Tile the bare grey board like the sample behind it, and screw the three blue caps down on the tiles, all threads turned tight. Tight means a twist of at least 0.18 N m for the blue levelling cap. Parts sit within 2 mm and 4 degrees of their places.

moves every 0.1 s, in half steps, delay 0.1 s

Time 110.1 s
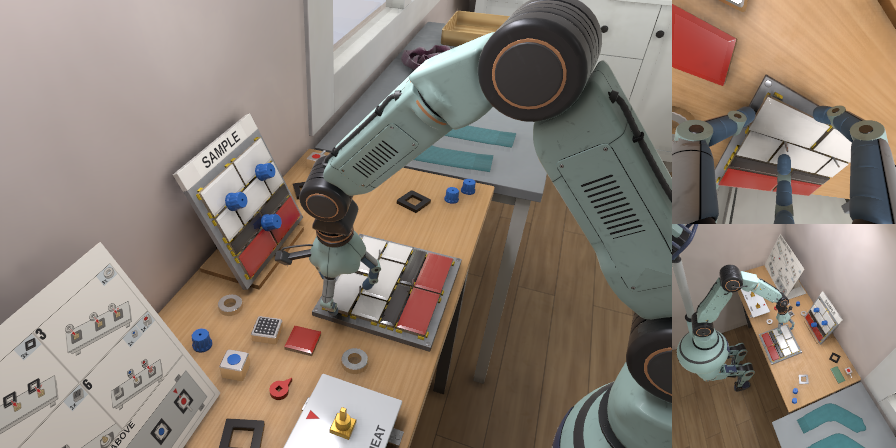C537 R501672427507598519534480592075t500455646i539523647m461523647e550549383

R501506504
R502502507
R503500508
R504498507
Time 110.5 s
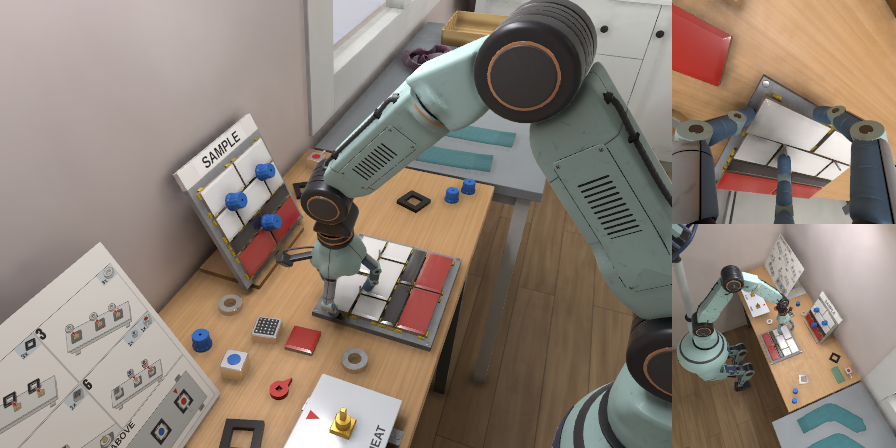C537 R501673428507598519534480592075t500455646i539523647m461523647e550550384

R501494504
R499488499
R500484497
R501480499
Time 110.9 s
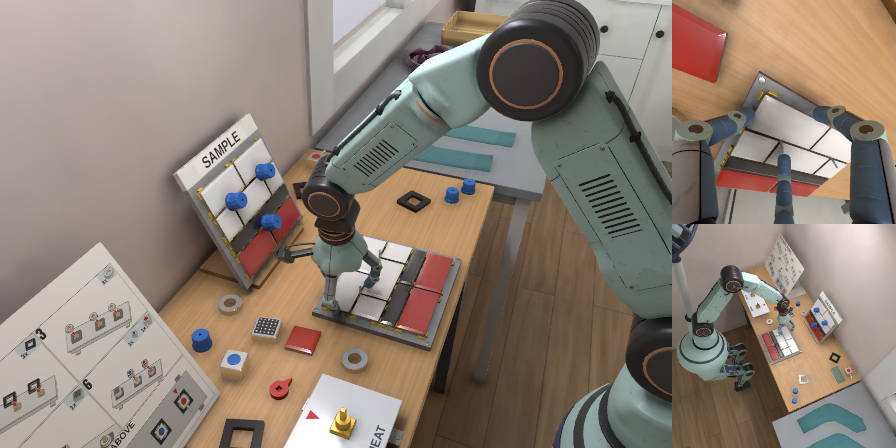C537 R502672429507598519534480592075t500455646i539523647m461523647e551549384

R500486500
hold
hold
hold
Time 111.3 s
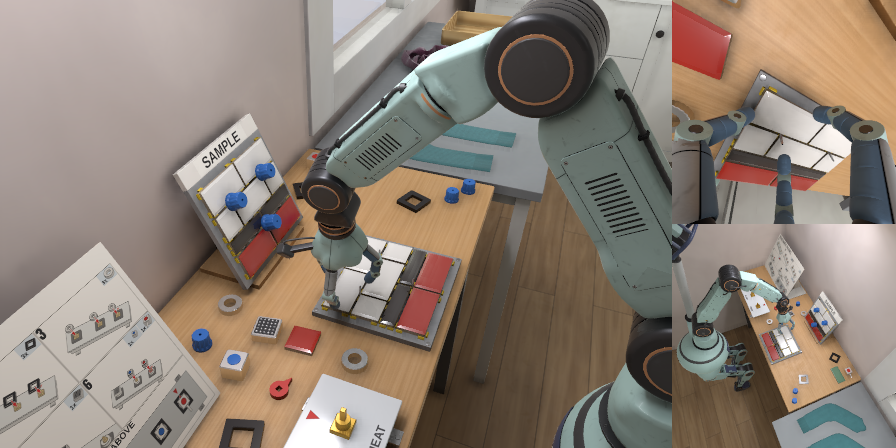C537 R502669429507598519534480592075t500455646i539523647m461523647e552548383

R500494500
R500488500
R500482500
R500480500
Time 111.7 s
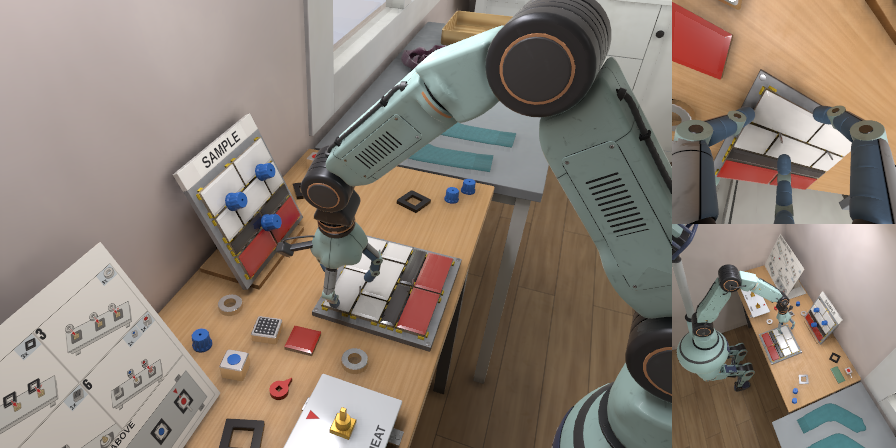C537 R502668429507598519534480592075t500455646i539523647m461523647e552548383

R500486500493500502500
R500494500487500504500
R500498503480500506500
R500498503478500509500
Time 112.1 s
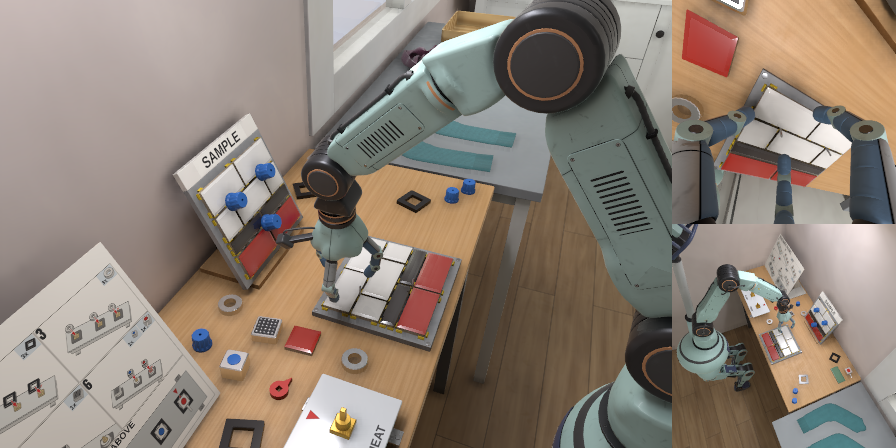C537 R501665429505599514535485593075t500455646i539523647m461523647e554547383

R500500503482500507500
R500500500487500504500
R500500500
R500500500499500501500
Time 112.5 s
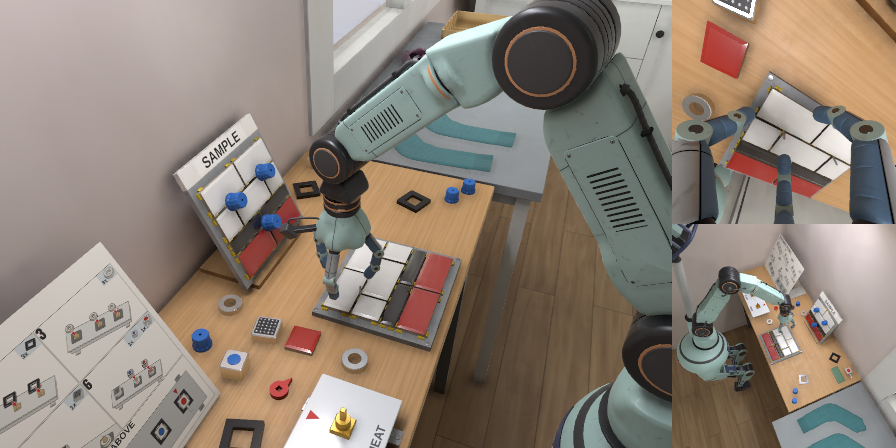C537 R501665429501600501535499594075t500455646i539523647m461523647e555547386

R500500500
hold
hold
Rt500494502i505503501m495502501
Rt500486503i515509502m485508502
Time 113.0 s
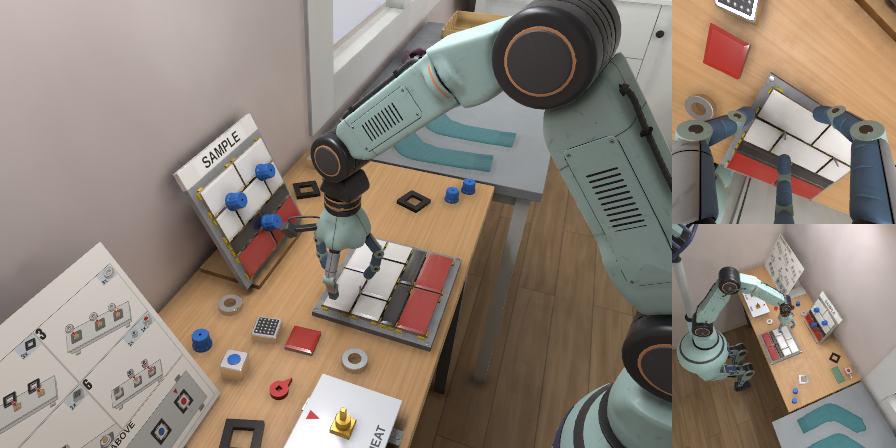C537 R501665429500600500535500594075t500455646i540523647m461523647e555547386

Rt500470502i525515501m475514501
Rt500472499i526515498m475515499
Rt500478497m481511497
hold
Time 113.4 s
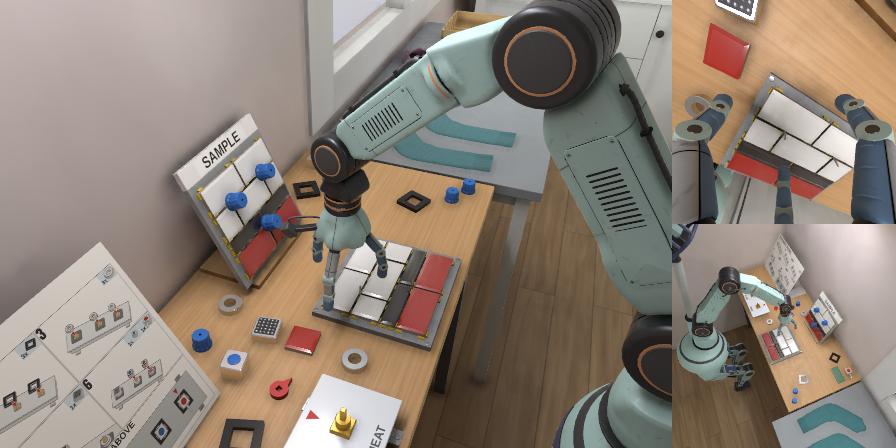C537 R501665429500600500535500594135t500425648i565538648m435537648e555547386

Ri504502499m496502499
hold
hold
R491500497500492500500t500512500i490494500m510494500
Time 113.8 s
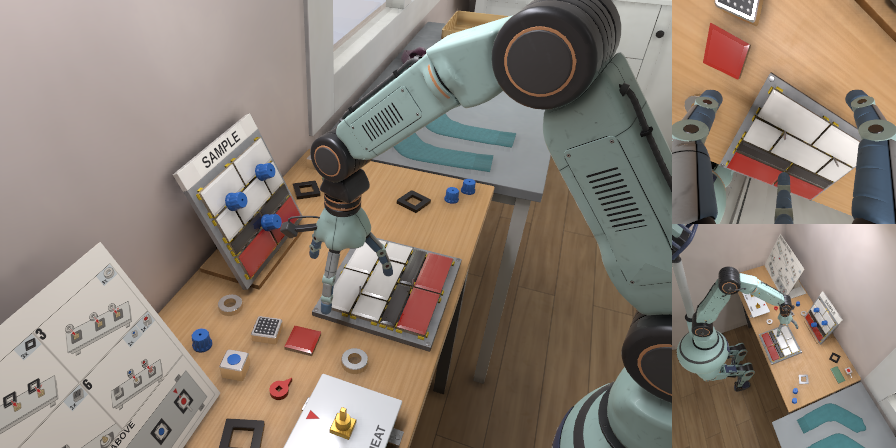C537 R501665429500600500535500594142t500418647i571541647m429541647e555547386

R480500492500482500500t500513500i489494500m511494500
R464500485500468500500t500512500i490495500m510495500
R446500478500452500500t500507499i491495499m509495499
R430500474500438500500t500506500i491494500m509494500
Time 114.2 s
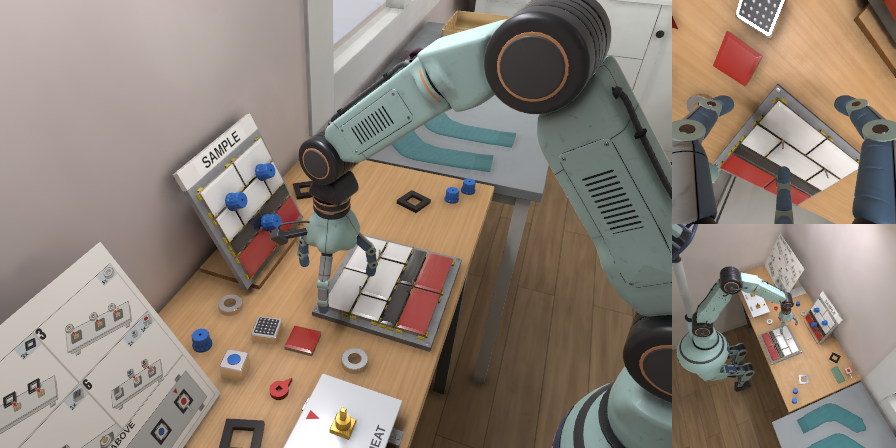C537 R496665426500600500517500599123t500431647i560535647m440535647e553548386

R419500469499428501500t500505500i490494500m510494500
R414500465499424501500t500506500i490494500m510494500
R416500466500424500500t500507500i490494500m510494500
R413500466500424500500t500508500i490494500m510494500
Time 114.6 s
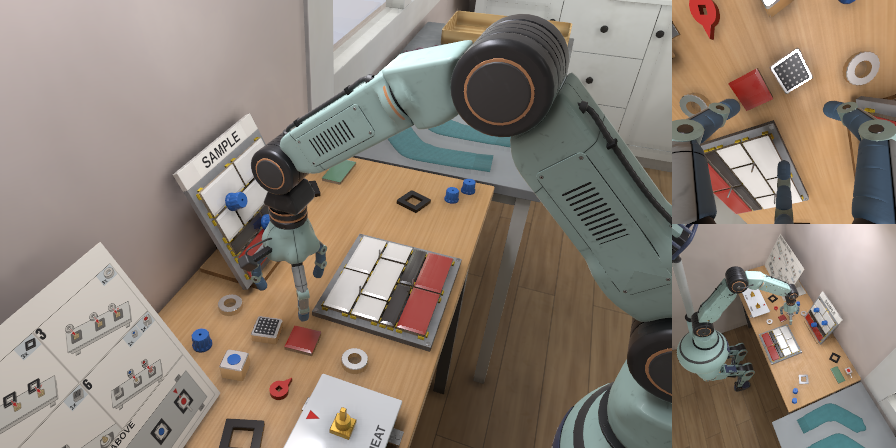C537 R478665420500600500464500593100t500438647i548528647m452528647e545554385

R415502468499424501500t500508500i490494500m510494500
R414502465499424501500t500508500i495498500m504498500
R414500465500424503500t500508500i495498500m504498500
R417500468500426503500t500508500i497498500m504498500
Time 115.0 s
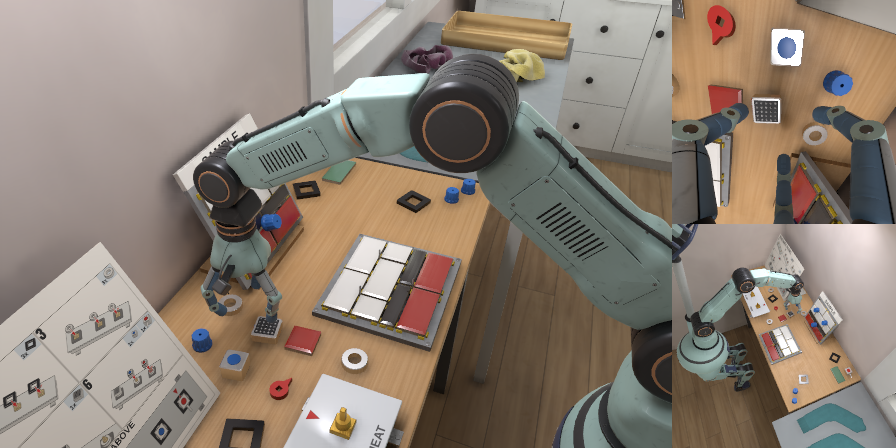C537 R459665412501600500419501558079t500448647i539522647m461522647e534564383

R422500469499430501500t500501500i498498500m503499500
R436504474499442501500t500504500i492495499m508495499
R453508482499458501500t500505500i499499500m501499500
R473516491501474501500t500505500
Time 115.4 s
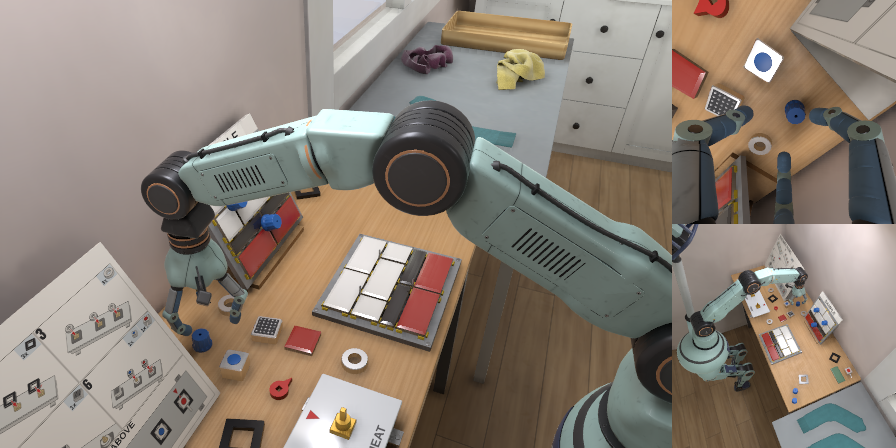C537 R443665406500600500401500514067t500454647i534519646m466520646e524577381

R487526496501488501500t500501500i501501500m499500500
R496522499t500502500i501501500m499501500
R497514500m499501500
R500508500
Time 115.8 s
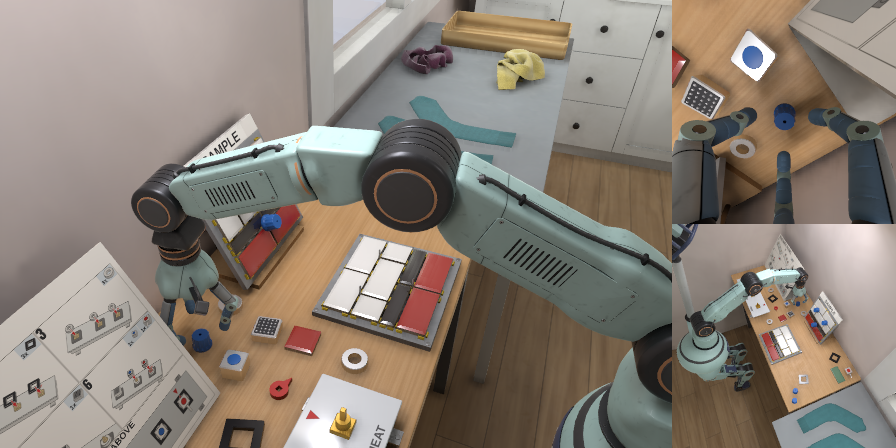C537 R441670405500600500400500505066t500458647i535520647m465520647e521582381

hold
hold
R501514499t500506500i495497500m505497500
R500528497t500512500i490494500m510494500
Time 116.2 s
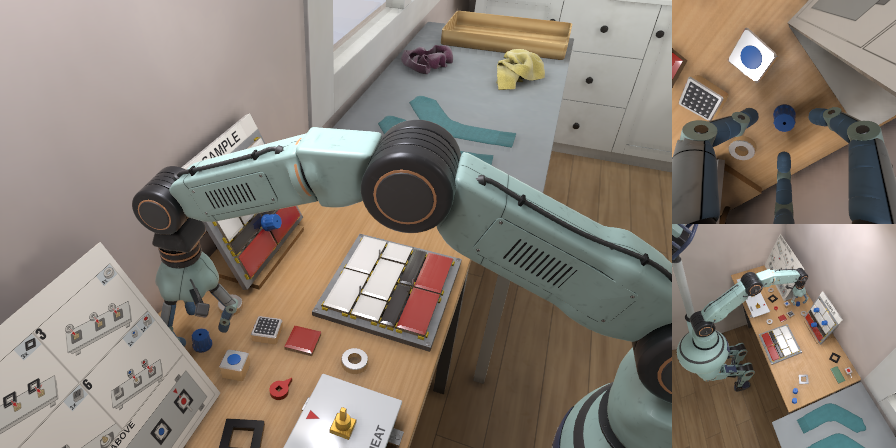C537 R441671405500600500400500505066t500459647i535520647m465520647e521582381

R499532496t500512500i490494500m510494500
R500526497t500502500i498499500m502499500
R500518500t500506498i492495497m508495497
R499510501t500503499i497498499m503498499
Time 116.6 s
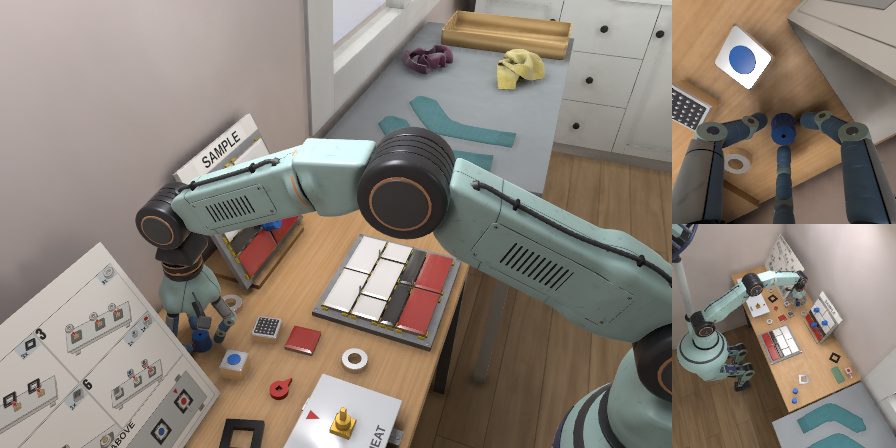C537 R441677404500600500400500505047t500469647i527515647m473516647e520585381

R500504500t500509498i490495497m510494497
Rt500511496i487493495m513493495
R500500500t500500501i499500500m501500500
Rt500502500i497498500m503498500
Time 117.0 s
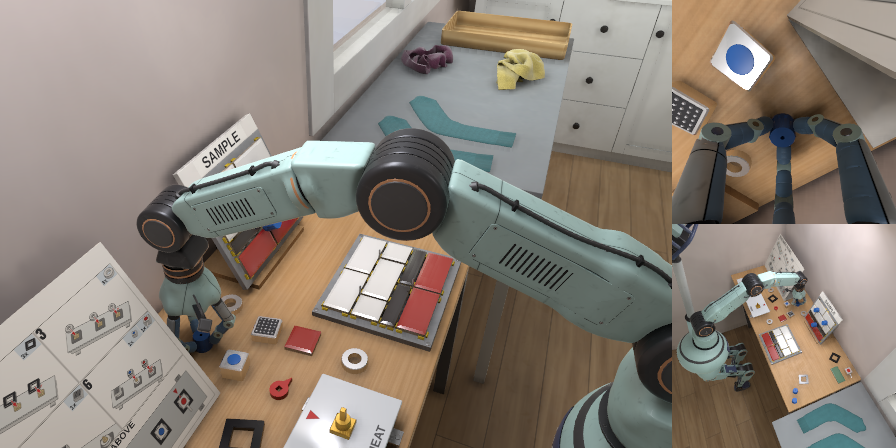C537 R441678404500600500400500506025t500478644i517510643m483510643e520585381

Rt500507498i492495497m508495497
Rt500512495i487492494m513492494
Rt500511496i487493494m513493494
Rt500511496
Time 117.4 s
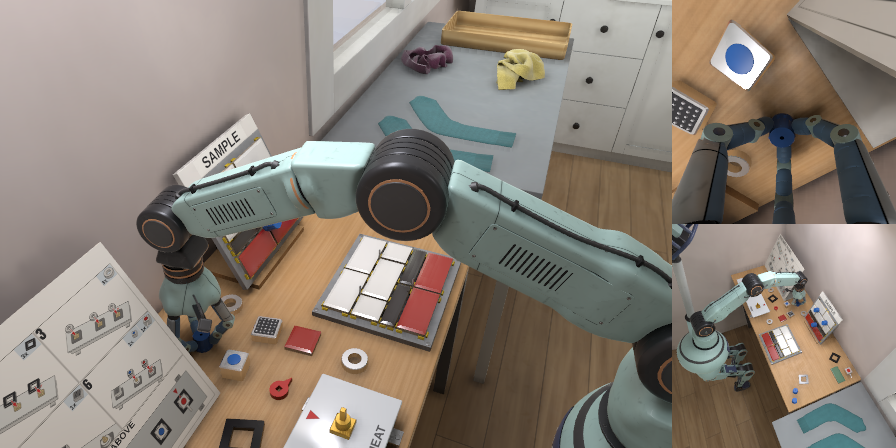C537 R441678404500600500400500506023t500478645i516509644m484509644e520585381

hold
Ri488493494m511492494
hold
R500496500
R500490500
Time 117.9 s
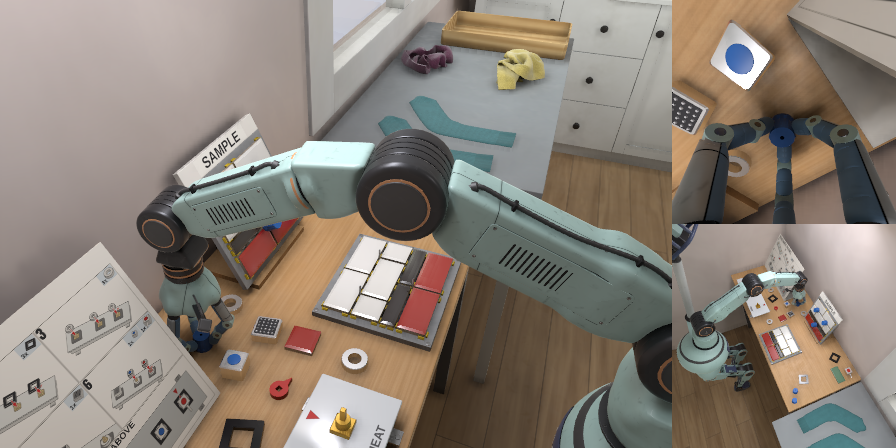C537 R441678404500600500400500506023t500479645i516510644m484510644e520585381

R500482500
R501476501500498500500
R504468501500496500500
R513462504500490500500
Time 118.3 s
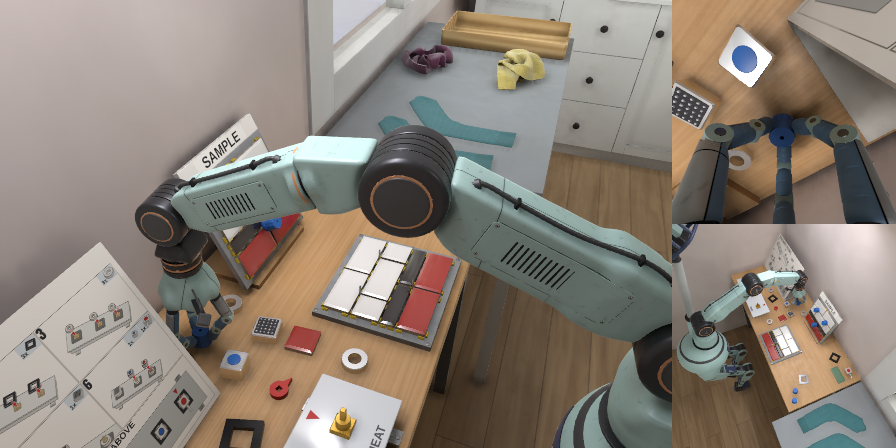C537 R441674405500600500400500505023t500479645i516510644m484510644e520584381

R528464511500474500500
R548470519500456500500
R570480526500438500500
R584490531499426499500
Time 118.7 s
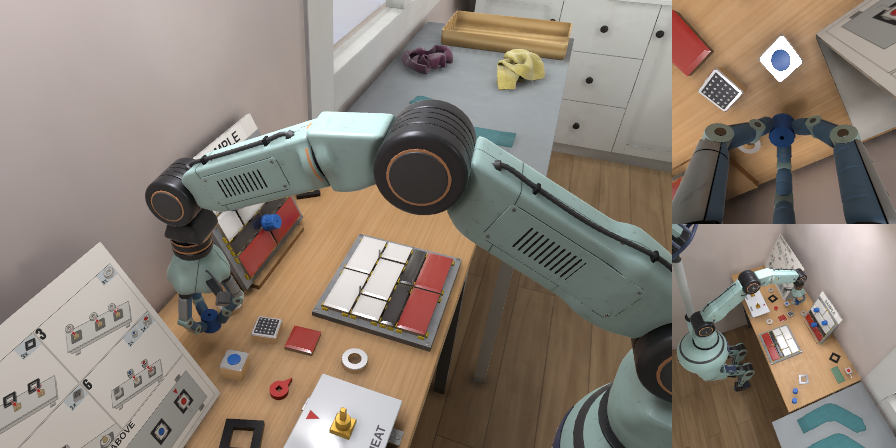C537 R447667407500600500401500485023t500479645i516510644m484510644e526575381

R591496535499418499500
R590498534500416500500
R594500535500414500500
R591500535500416500500
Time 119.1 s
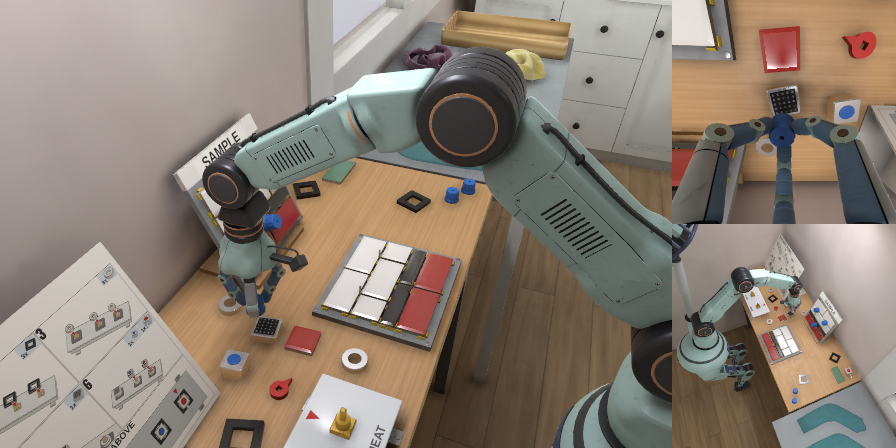C537 R466665414499600500427500432023t500479645i516510644m484510644e537561383

R591500535500416500500
R593500534501416499500
R593500534501416499500
R591500535500416500500i489492494
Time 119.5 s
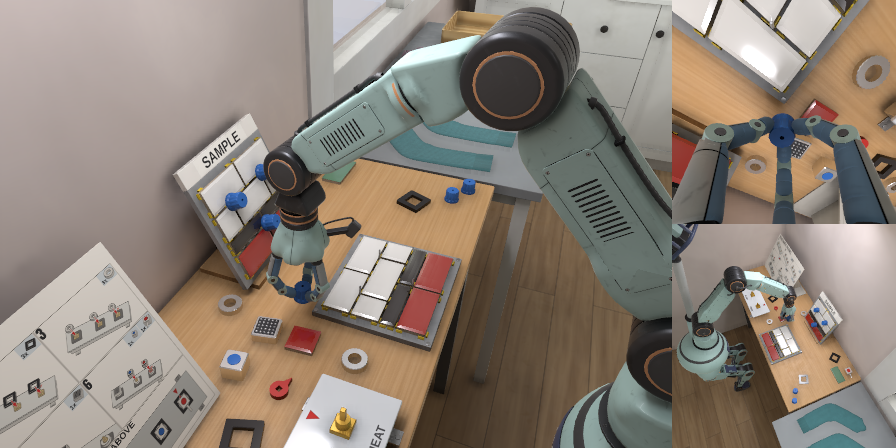C537 R486666422499600500481500402023t500479645i516510644m484510644e548552385

R583500532500422500500
R574500530501430499500
R553500520501450499500
R533500512501468499500
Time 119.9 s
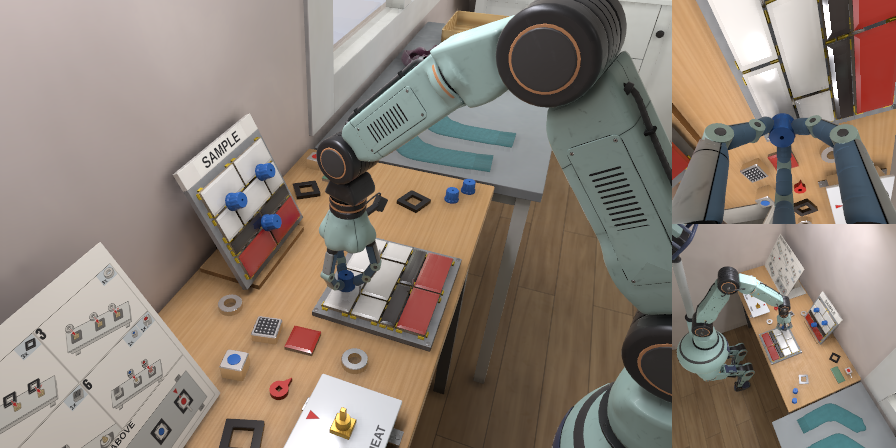C537 R505665429499600500538500408023t500479645i516509644m484509644e557546386

R517504505500484497500
R504508501
R499506501500500500500
hold
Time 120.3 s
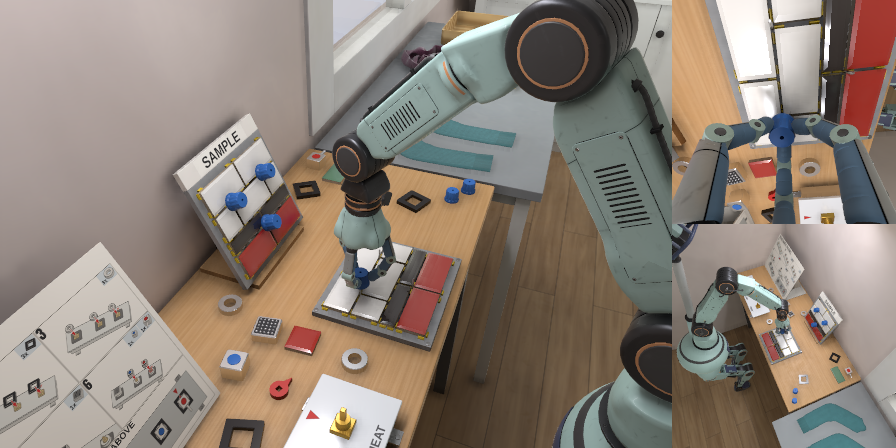C537 R510666430500600500552500414023t500479645i516509644m484509644e558546386

hold
R499504499
R499510499
R499512499
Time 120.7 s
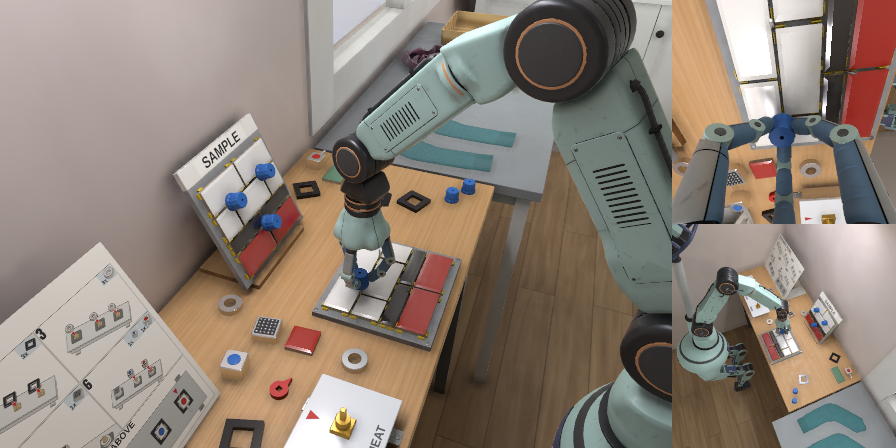C537 R510667430500600500552500414023t500479645i516509644m484509644e558546386

R500512500
R500514500
R500514500
R497510500
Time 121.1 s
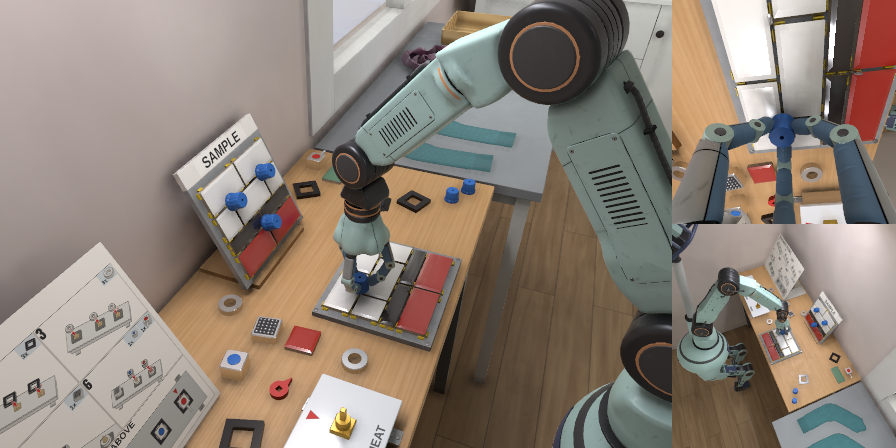C537 R510670430500600500552500414023t500479645i516509644m484510644e557547387

R497506500
R499506501
R499508501
Rm510491494
hold
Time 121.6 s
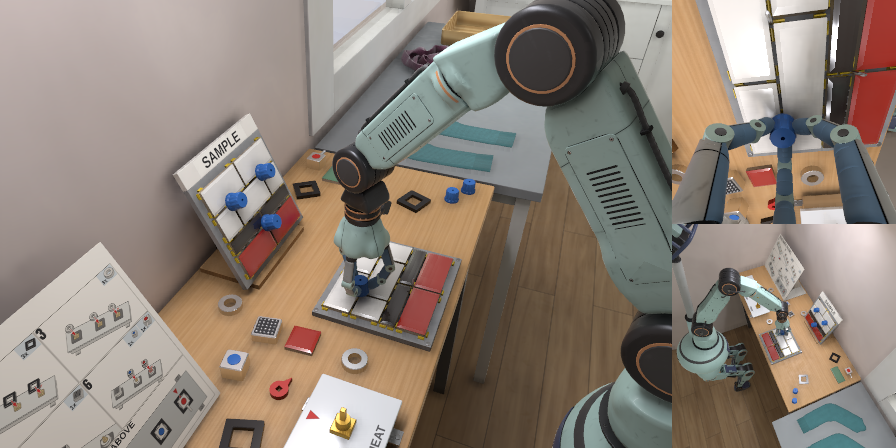C537 R510671430500600500552500414023t500480645i516510644m484510644e556547388

hold
R499504501500524500500t500512495i486490493m512489493
R497500503500552500500m513489493
R497502503500582500500
R497502503500606500500i485490492
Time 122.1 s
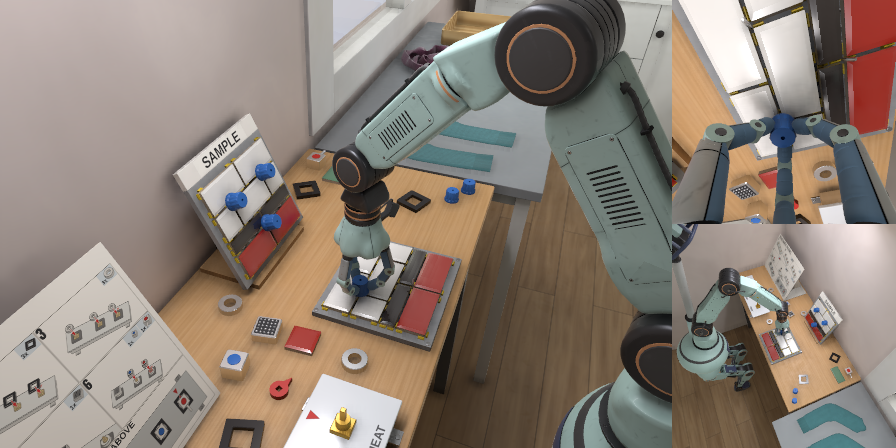C537 R510671430500600500527500404023t500480645i516510644m484510644e556547388

R500502503500616500500
R500502503500618500500
R500502503499618499500
R500502503499618499500
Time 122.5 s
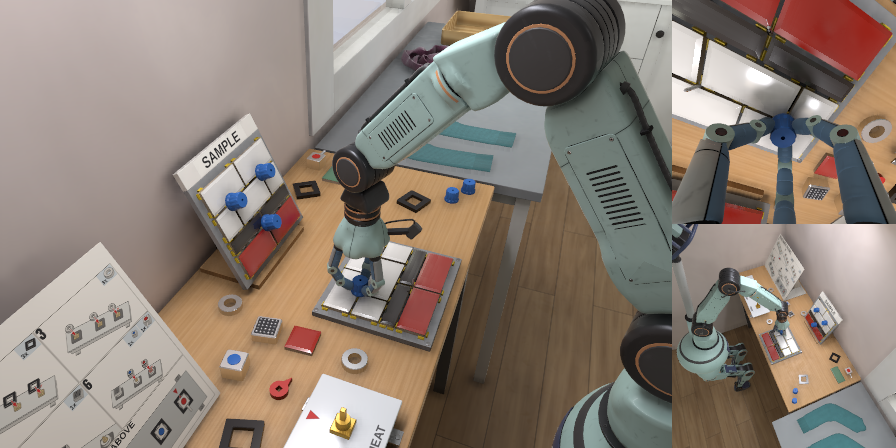C537 R509671430500600500446500416023t500480645i516510644m484510644e556547388

R500502503501618499500
R501502501501618499500
R501502501500620500500
R503502503500618500500m512488492
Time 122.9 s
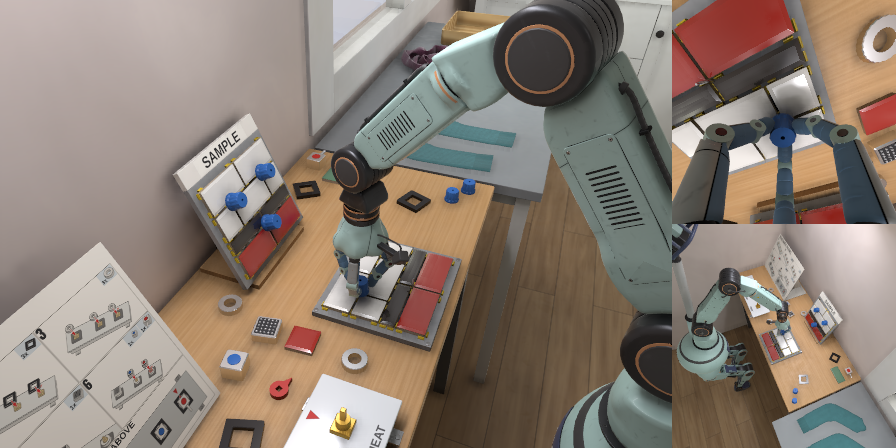C537 R509671430500600500401500489023t500480645i516509644m485510644e556547388

R501502501500618500500
R501502501499618499500
R503502500499618499500
R503502500500618500500
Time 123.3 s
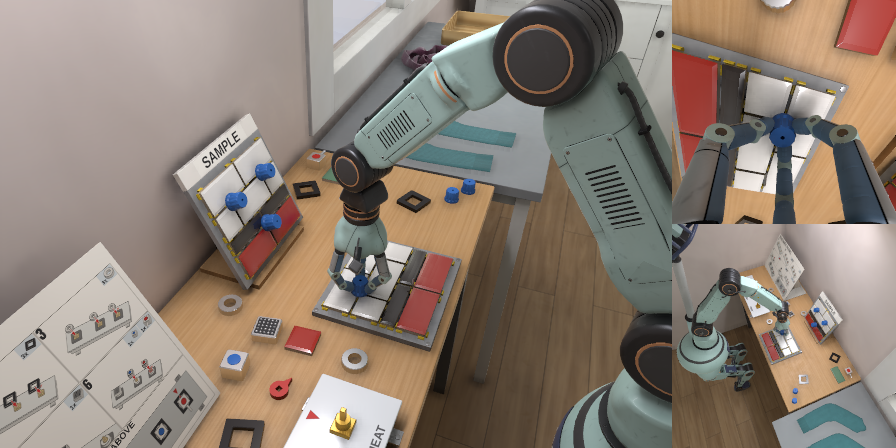C537 R509671431500600500428500570023t500479645i516509644m484510644e556547388

R503502500501616499500
R501502499500618497500
R501502499500618500500
R501502499500618500500
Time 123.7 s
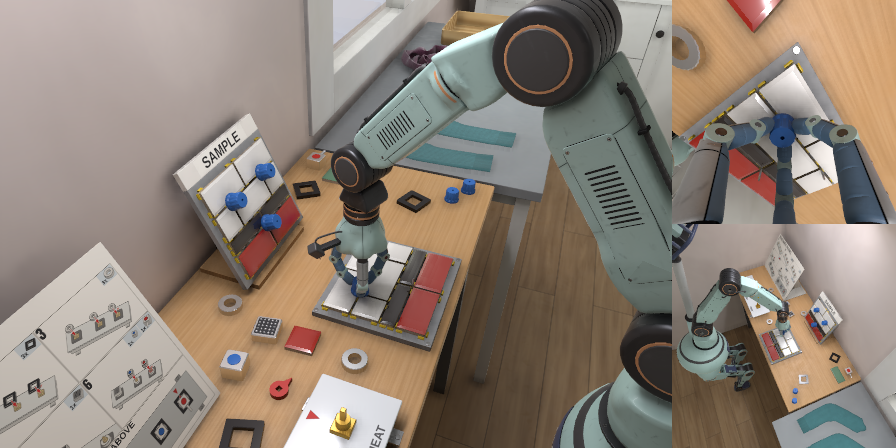C537 R509671431500600500508500600023t500479645i516509644m484510644e556548388

R500502497500618500500
R500502497500618500500
R499502499500618500500
R499502499499616499500
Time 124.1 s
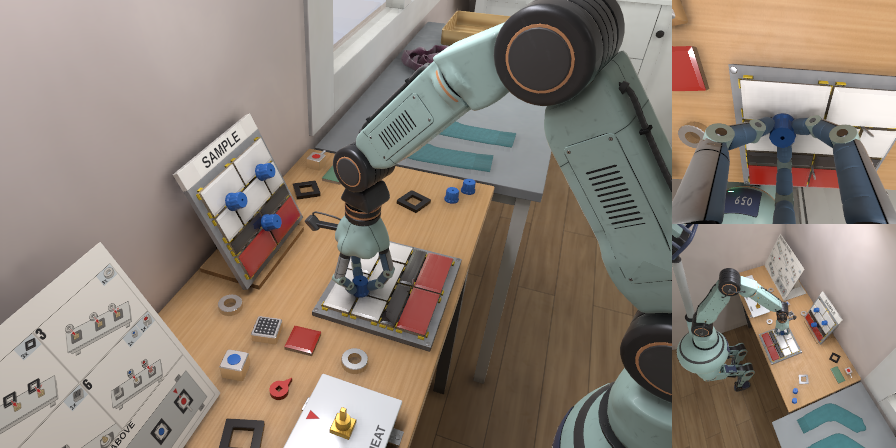C537 R510671431500600500582500557023t500479645i516509644m484510644e556547388

R499502499499616499500
R497502500501614499500
R497502500501594499500
R497502500500570500500
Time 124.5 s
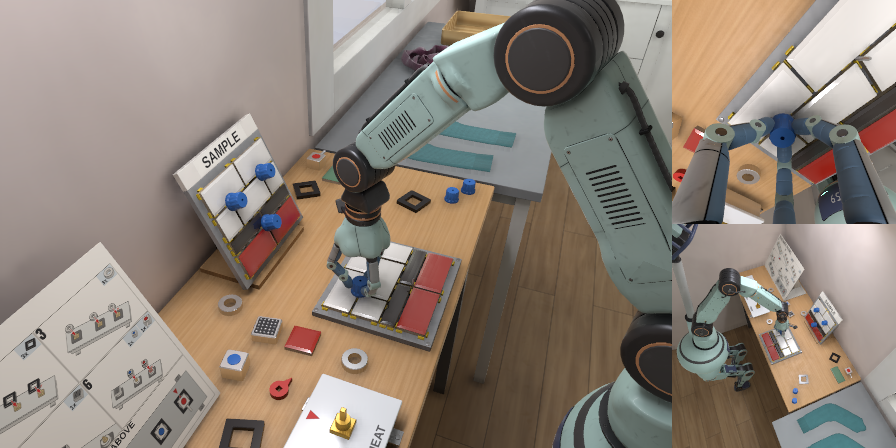C537 R510671431500600500597500477023t500479645i516510644m484510644e556547388

R497502500500536500500
hold
R496502501500502500500
hold
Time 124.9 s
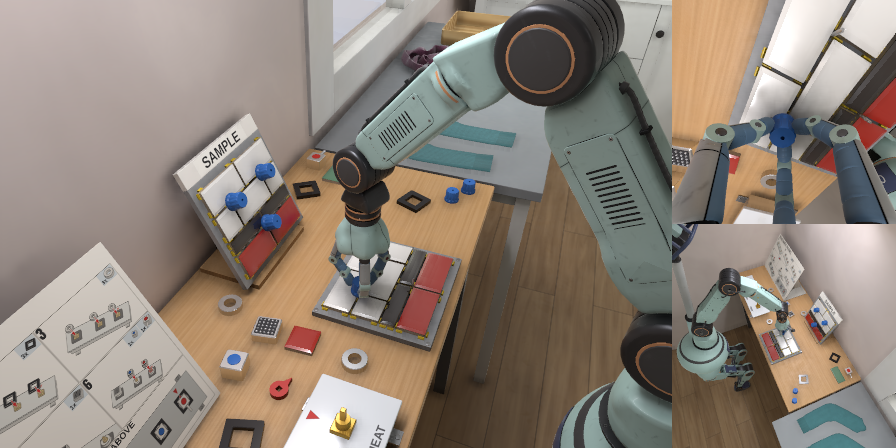C537 R510671430500600500589500455023t500480645i516510644m484510644e556547388

Rt500509496i489493494m510491494
Rt500503499i496498499m503497499
R497502500t500499500i501500500m499500500
Rt500497500i503501500m497501500
Rt500495500i503501500m496501500
Rm497501500
Rt500498500i502501500
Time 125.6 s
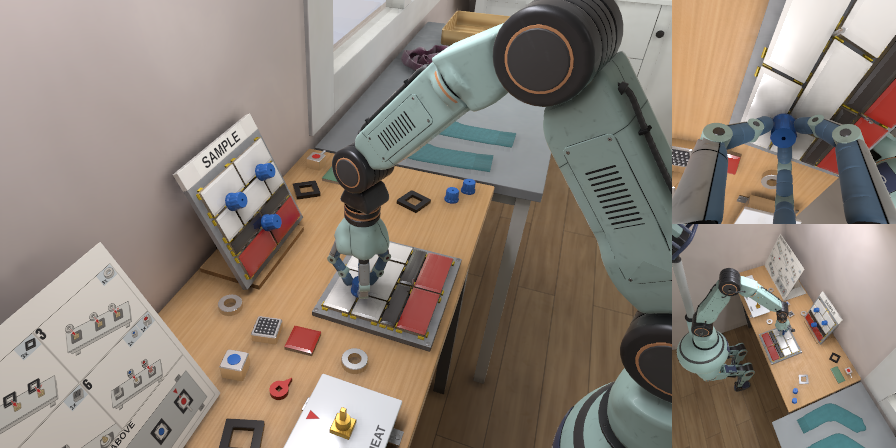C537 R510671430500600500589500455029t500477645i518512645m481512645e556548388

hold
R500500500500496500500
R500500500500476500500t500498501i503501501m498501501
R500500500500450500500i504502501m496502501
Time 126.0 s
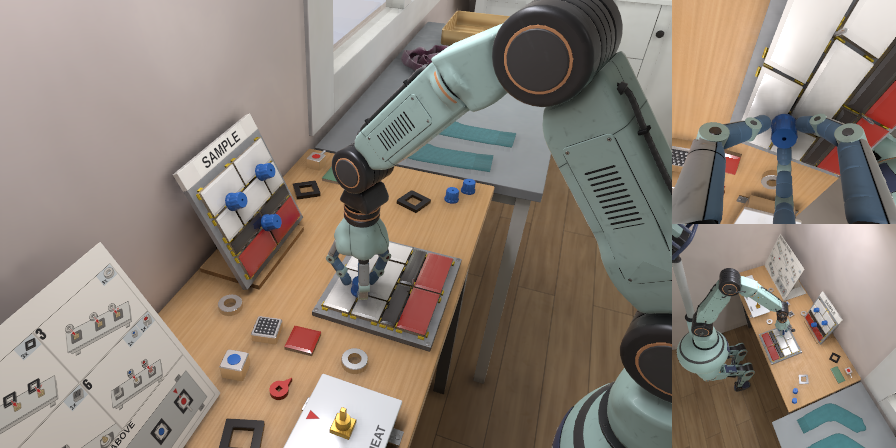C537 R509671430500600500590500456033t500474645i520512645m480512645e556548388

R500500500500420500500t500497501m496502502
R500500500499396501500i503501501
R500500500499386501500
R501500501500382500500m499500500
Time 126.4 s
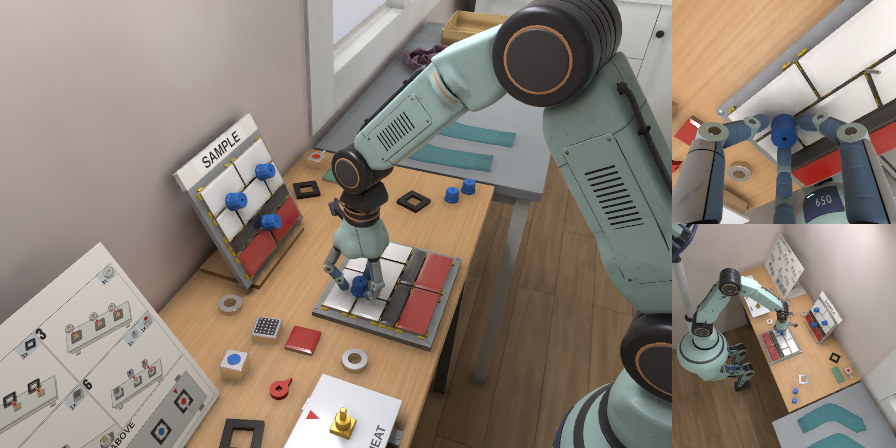C537 R509671430500600500599500510040t500472646i524514646m476514646e556548388

R500500500501384501500
R500500500499382501500
R500500500499384501500
R500500500500386500500
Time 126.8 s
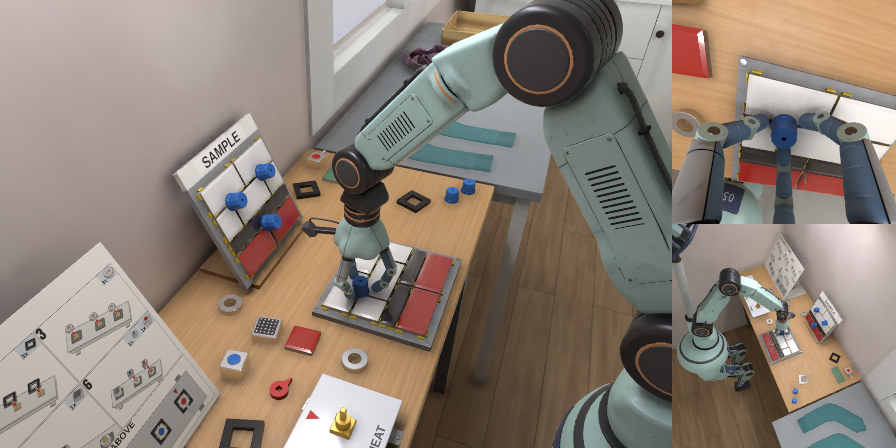C537 R510671430500600500554500584041t500471646i525514646m475514646e556548388

R500500500500384500500
R500500500499384501500
R500500500499384501500
R500500500501384501500
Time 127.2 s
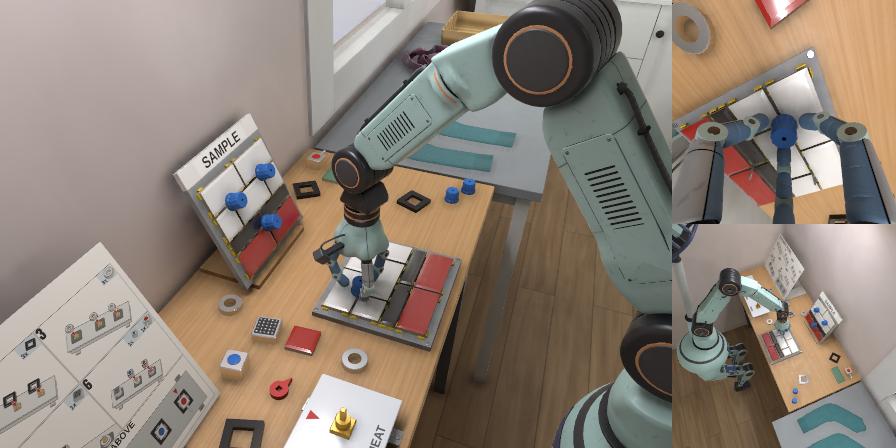C537 R510671430500600500470500595041t500471646i525514646m475514646e556548388

R500500500501384501500
R500500500500386500500
R500500500500384500500
R500500500500384500500
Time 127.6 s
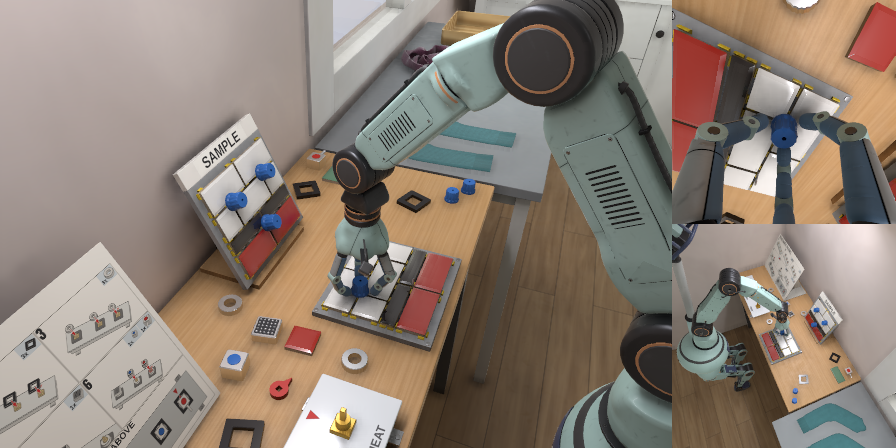C537 R510671430500600500408500539041t500471646i525514646m475514646e556547388

R500500500500386500500
R500500500500384500500
R500500500500384500500
R500500500500382500500
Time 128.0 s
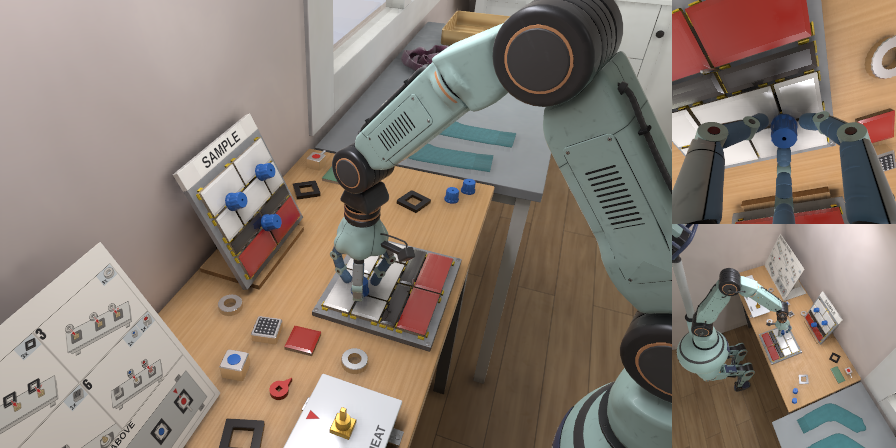C537 R510671431500600500411500454041t500471646i525514646m475514646e556548388

R500500500500384500500
R500500500499386501500
R500500500499384501500
R500500500500388500500t500504500i496498500m504498500
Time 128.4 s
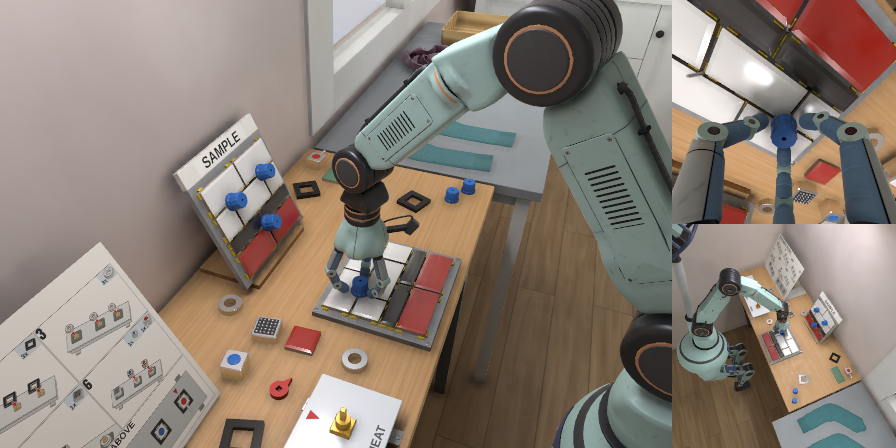C537 R510671430500600500480500402041t500471646i525514646m475514646e556548388

R500500500501410501500
R500500500501434501500t500504500m504498500
R500500500500464500500t500504500i496498500m504498500
R500500500t500504500i496498500m504498500
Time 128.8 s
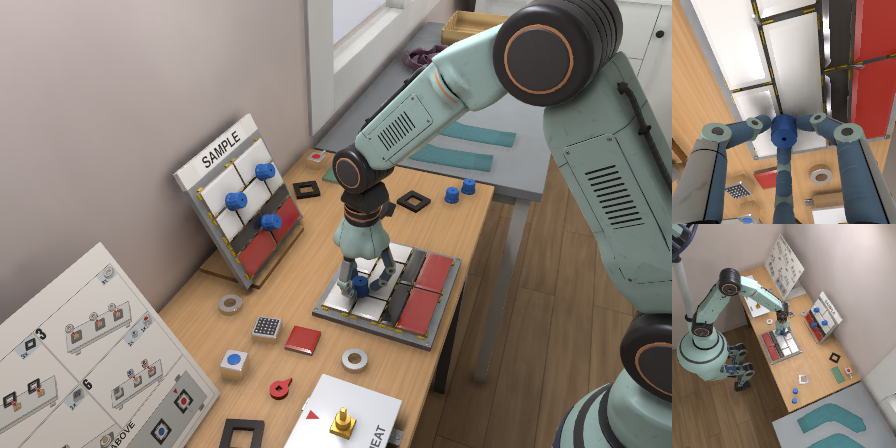C537 R510671431500600500547500412034t500475646i521512646m478512646e556547388

Rt500504500m504498500
R500500500500504500500t500504500i496498500m504497500
R500500500500524500500t500501500i499500500m500499500
R500500500500550500500t500506497i492496496m508495496
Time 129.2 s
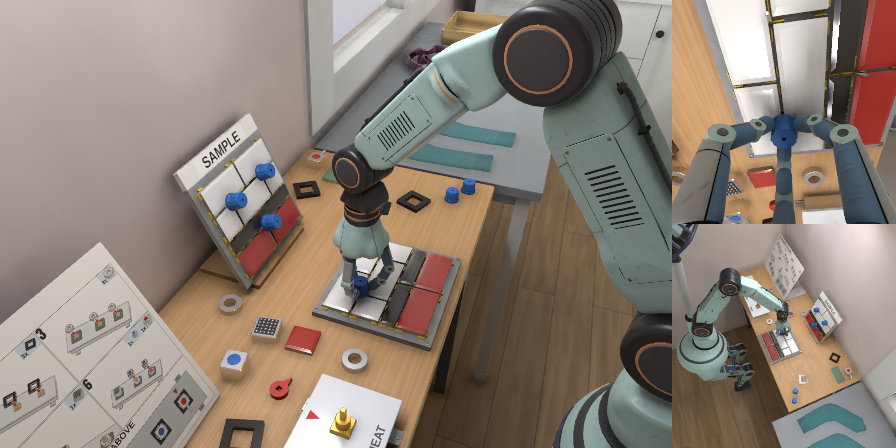C537 R510671431500600500550500413027t500479647i519511647m482511647e556548388

R500500500500582500500t500511495i485492492m515491492
R500500500500604500500t500516492i479489488m520488488
R500500500500612500500t500514493i480490489
R500500500501618499500
